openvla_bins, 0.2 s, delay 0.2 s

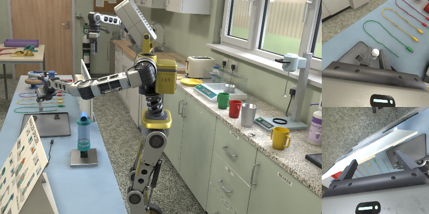R -409 -340 2077, -6 95 31, 4 31 -95, 110. L -717 -44 2007, -60 43 67, 66 -20 72, 22. Base. Camera 1595, 6 -95 -31

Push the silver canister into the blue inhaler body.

128 128 128 128 128 128 255 139 112 92 127 105 104 37 128 128 128
